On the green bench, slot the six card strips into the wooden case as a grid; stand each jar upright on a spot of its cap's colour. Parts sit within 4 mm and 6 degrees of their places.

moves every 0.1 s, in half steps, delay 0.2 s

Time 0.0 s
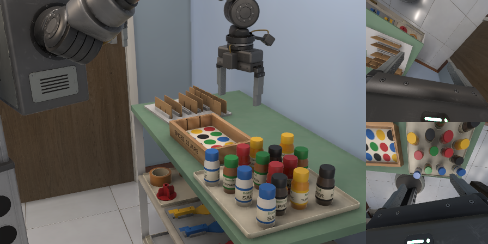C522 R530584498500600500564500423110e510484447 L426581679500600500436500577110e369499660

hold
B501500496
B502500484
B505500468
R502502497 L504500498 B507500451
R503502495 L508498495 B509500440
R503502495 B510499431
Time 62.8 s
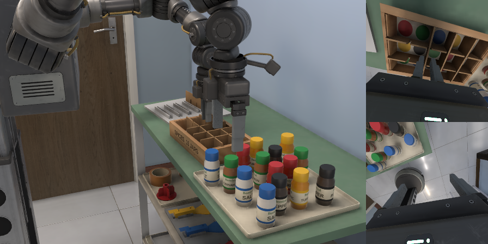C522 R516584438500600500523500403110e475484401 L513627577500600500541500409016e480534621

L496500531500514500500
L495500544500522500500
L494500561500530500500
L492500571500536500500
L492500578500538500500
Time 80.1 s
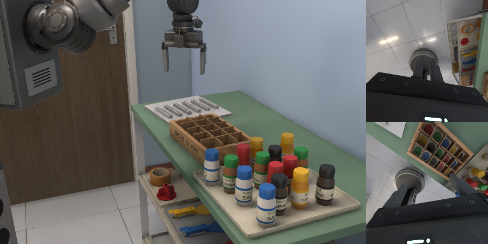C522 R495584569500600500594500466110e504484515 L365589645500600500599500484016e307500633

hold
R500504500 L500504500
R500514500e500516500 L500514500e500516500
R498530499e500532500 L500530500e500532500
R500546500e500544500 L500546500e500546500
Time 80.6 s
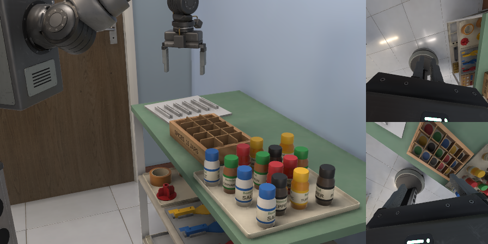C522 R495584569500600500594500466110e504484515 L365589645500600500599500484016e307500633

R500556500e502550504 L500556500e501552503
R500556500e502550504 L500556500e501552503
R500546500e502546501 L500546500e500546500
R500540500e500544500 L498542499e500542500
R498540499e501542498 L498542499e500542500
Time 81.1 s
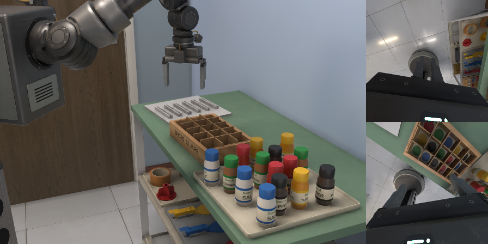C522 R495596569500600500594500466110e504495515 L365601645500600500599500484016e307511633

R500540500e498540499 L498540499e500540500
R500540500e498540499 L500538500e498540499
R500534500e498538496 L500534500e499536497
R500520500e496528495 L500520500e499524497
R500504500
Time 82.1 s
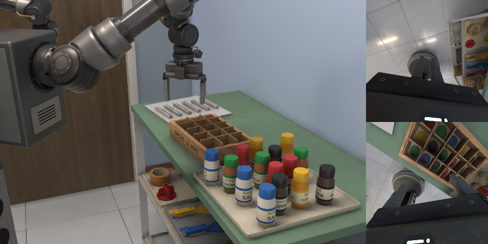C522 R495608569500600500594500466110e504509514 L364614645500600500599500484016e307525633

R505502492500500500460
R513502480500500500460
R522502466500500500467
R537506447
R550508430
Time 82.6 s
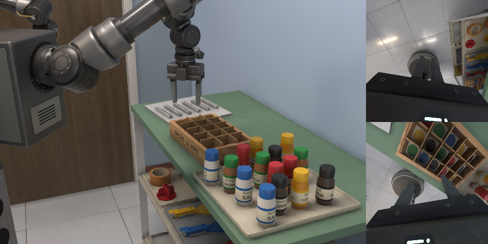C522 R497609567500600500594500466062e504510513 L364614645500600500599500484016e307525633

R560510415500502500500
R567510405
R569510402
R568510403e495524409
R569512402e484508418
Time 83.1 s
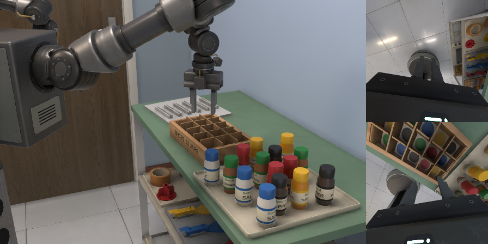C522 R511611547499600501594501465051e509518491 L365614645500600500599500484016e307525633

R570510400497502498500e480502428
R564510406e481504438
R561512413e481498452
R551514428
R539514444
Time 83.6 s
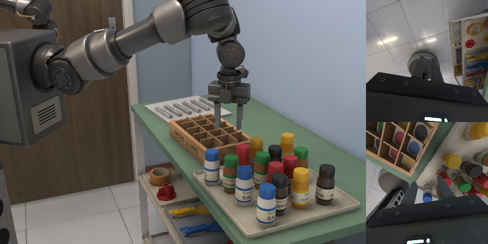C522 R528614523499600500594501465051e507523471 L364614645500600500599500484016e307525633

R523514465
R513512480
R507510493
R504506498
hold
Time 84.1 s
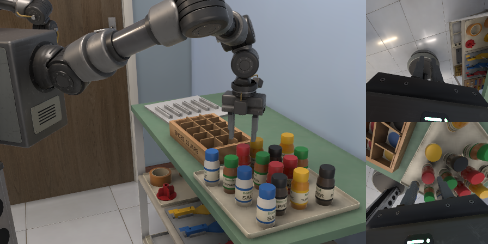C522 R535618512500600500594500465051e505523465 L364614645500600500599500484016e307525633

hold
hold
R500502500
R500504500
R500514500
R499522497
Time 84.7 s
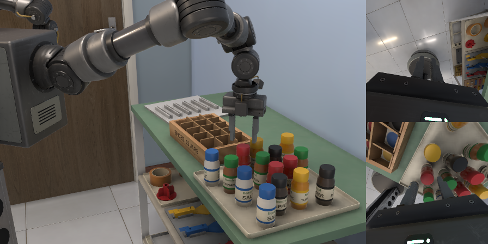C522 R536619512500600499593500465051e505523465 L364614645500600500599500484016e307525633

R499532497
R499534497
R499530497500502500500
R498520499
R498510499
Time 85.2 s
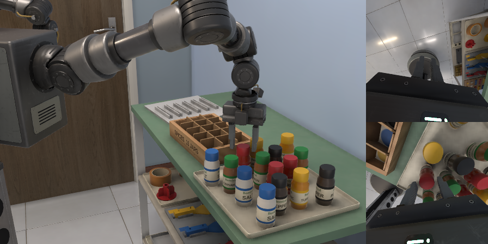C522 R536626512500600499593500464051e507527465 L365614645500600500599500484016e307525633

hold
R500500500
R500500500500500500482
hold
hold
hold
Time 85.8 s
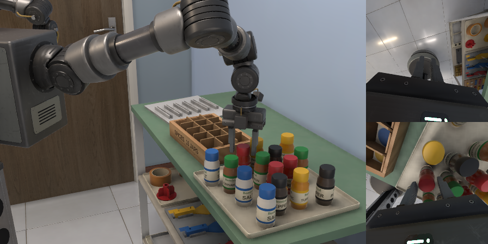C522 R535628511500600499593500464048e507529465 L364614645500600500599500484016e307525633

hold
R500498500500500500495
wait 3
R500496500
R500490500
R500476500
R498458499
R498434499
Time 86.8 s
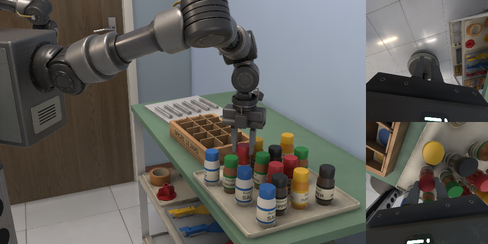C522 R536627511500600499593500464036e507528465 L365614645500600500599500484016e307525633

R497416501
R499410502
R499414504
R498432513
R495454526
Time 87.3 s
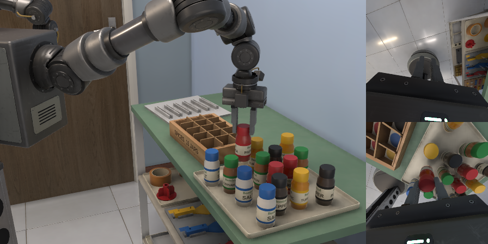C522 R535610511500600500593500464036e502519464 L364614645500600500599500484016e307525633

R490474548
R486488569
R482498591e519494562
R477500605e519490577
R476498613e516488589
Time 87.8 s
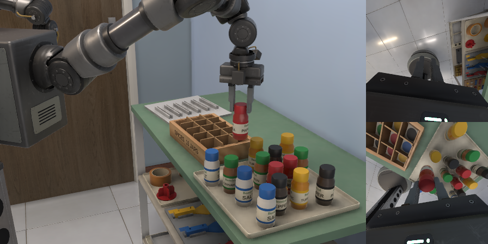C522 R534599521500600499593500464036e501513471 L364614645500600500599500484016e307525633

R476498618e512486596
R475500620e504484600
R476500618
R476498618
R475498620
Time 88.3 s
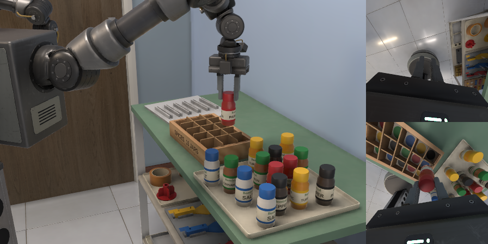C522 R528599549500600499593500464036e505509495 L365614645500600500599500484016e307525633

R475498620
R476500618503498499500
R477504612e483516596
R481510600e492532586
R485520581e496538572
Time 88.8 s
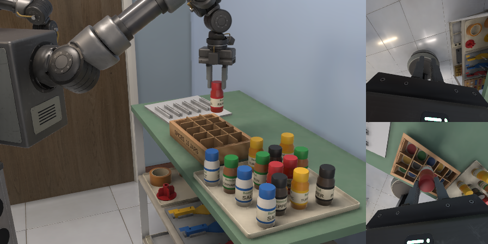C522 R521599579500600499593500464036e501508523 L365614645500600500599500484016e307525633

R488530562e496534557
R492534538
R496532521
R497524508
R499516502
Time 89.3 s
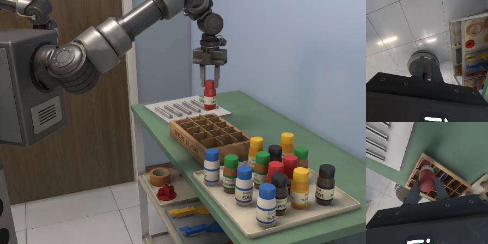C522 R517605598500600499593500464036e499516541 L365614645500600500599500484016e307525633

hold
hold
hold
hold
hold
R501500498
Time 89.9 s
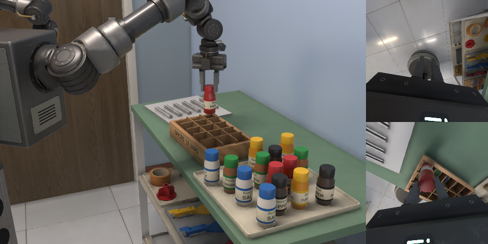C522 R517609600500600500593500464036e500518542 L365614645500600500599500484016e307525633

hold
R499502497
R499506497
R499516497
R498526499
R498538499
R500544500
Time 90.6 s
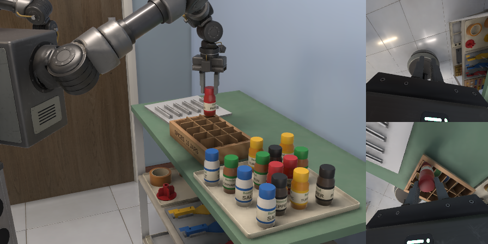C522 R517612599500600500593500465036e500519542 L364614645500600500599500484016e307525633

R500544500
R500540500
R498532499
R498522499
R501516498
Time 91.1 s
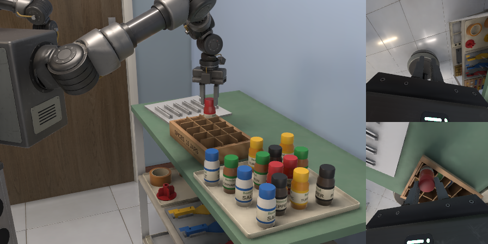C522 R517622599500600500593500465036e502524543 L365614645500600500599500484016e307525633

R500512500
R500506500
hold
hold
R500502500500500500514
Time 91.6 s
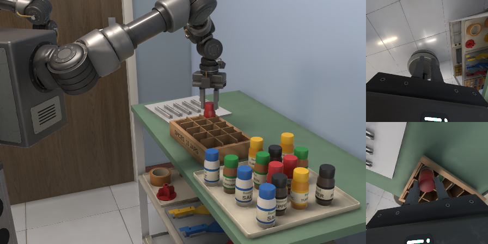C522 R517625599500600500593500464036e503527544 L364614645500600500599500484016e307525633

hold
hold
hold
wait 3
R500496500
R500492500
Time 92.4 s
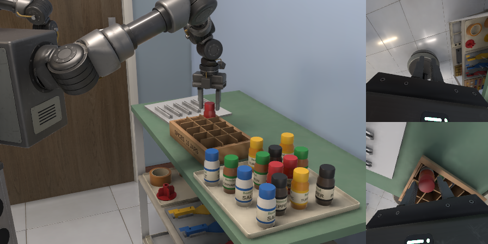C522 R517626599500600500593500464050e503527544 L364614645500600500599500484016e307525633

R500480500
R498470499
R499462497
R502462494
R505468484
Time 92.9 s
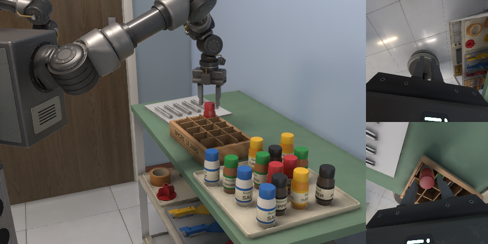C522 R517621599500600500593500464050e503525543 L365614645500600500599500484016e307525633

R510478470
R518488450
R528496432
R536500409
R541500397
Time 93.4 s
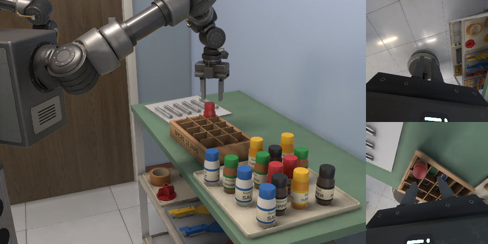C522 R520615591500600500593500464050e504520537 L364614645500600500599500484016e307525633

R543500390
R543500387
R542498389
R543498387
R544500388
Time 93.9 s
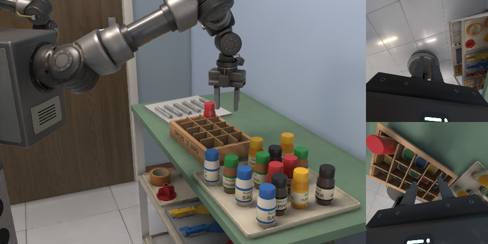C522 R529615567500600500593500464050e511521512 L365614645500600500599500484016e307525633

R543500387e501514407
R540502390e491504418
R538502398e484490432
R533504412e486492448
R530504429
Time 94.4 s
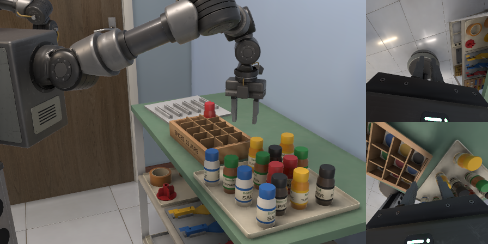C522 R541616537500600501594501465050e513526487 L365614645500600500599500484016e307525633

R520510451
R512512470
R507510486
R503506495
hold
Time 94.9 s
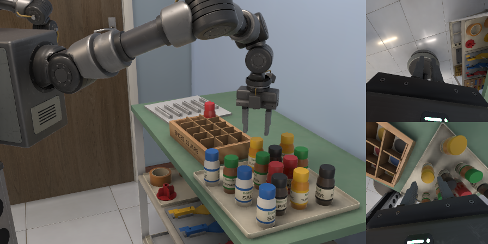C522 R546618523500600500593500465050e511526477 L365614645500600500599500484016e307525633

hold
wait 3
R499502502
R499506502
R499516502
R500526500
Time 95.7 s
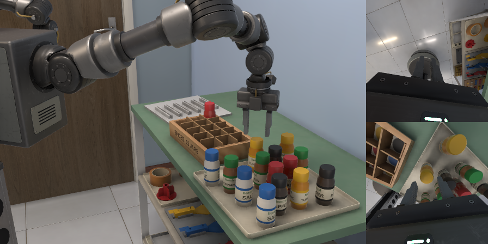C522 R547619522500600500593500464050e511527477 L364614645500600500599500484016e307525633

R502534501
R502534501
R501528503
R499520502
hold
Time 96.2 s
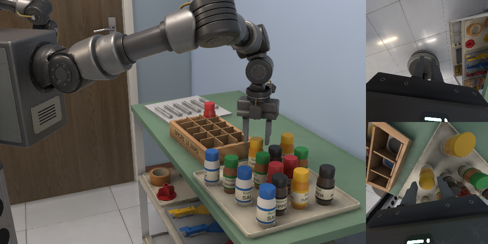C522 R547625523500600500593500464050e513531478 L365614645500600500599500484016e307525633

hold
hold
R500500500500500500483
hold
hold
hold
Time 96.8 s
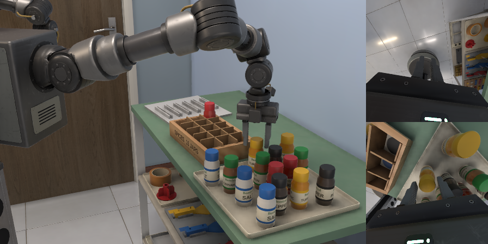C522 R547628523500600500593500464050e513533478 L364614645500600500599500484016e307525633

R500498500500500500495
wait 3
R499496502
R499490502
R500476500
R498458499
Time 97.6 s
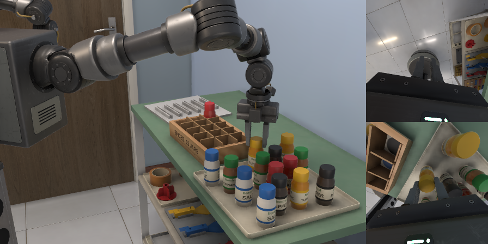C522 R547627523500600500593500464036e513533478 L365614645500600500599500484016e307525633

R496436502
R492422509
R486418525
R477424540
R465442561
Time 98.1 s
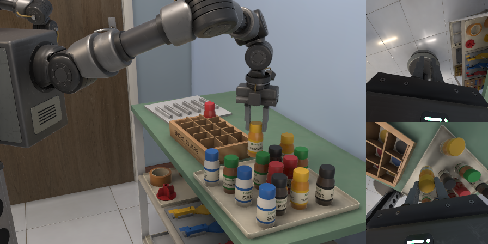C522 R546616524500600500593500464036e510525478 L365614645500600500599500484016e307525633

R455460576e490464548
R446476591e494468561
R443482599e494472568
R440486604
R440486604
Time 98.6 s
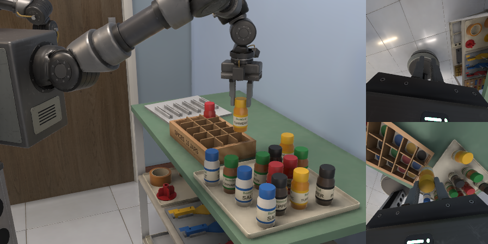C522 R535602543500600499593499464036e507515488 L365614645500600500599500484016e307525633

R440486604
R440486604
R441486602
R441486602
R444488597e476496580
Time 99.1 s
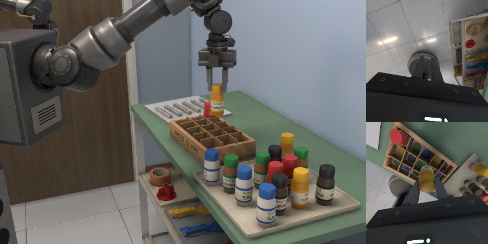C522 R520599569500600499593499465036e504509510 L365614645500600500599500484016e307525633

R449490589e489514572
R459496571e496520557
R471500552e495514544
R482504531
R490504515
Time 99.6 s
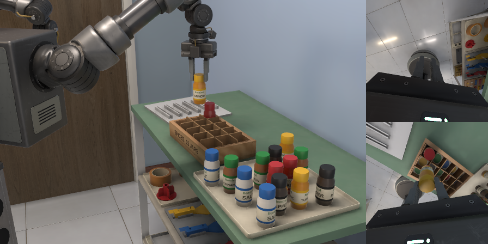C522 R507597591500600499593500464036e499509530 L364614645500600500599500484016e307525633

R497504505
hold
R500502500
hold
hold
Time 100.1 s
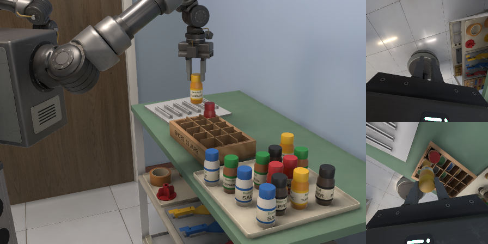C522 R505597594500600500593500464036e498510534 L365614645500600500599500484016e307525633

hold
R500502500
R500510500
R500530500
R500548500
R499562497
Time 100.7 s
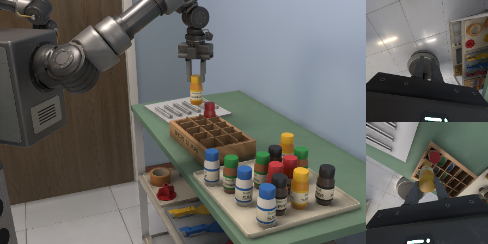C522 R505599594500600500593500464036e499510534 L364614645500600500599500484016e307525633

R499568497
R498566499
R500560500
R500550500
R500544500
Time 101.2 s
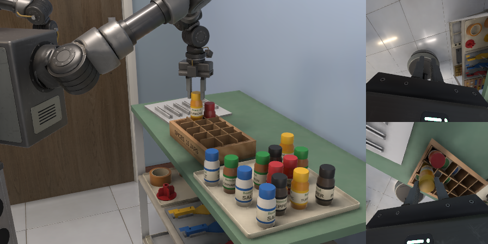C522 R505615594500600499593500464036e502518537 L365614645500600500599500484016e307525633

R498534499
R498526499
R500516500
R500510500
hold
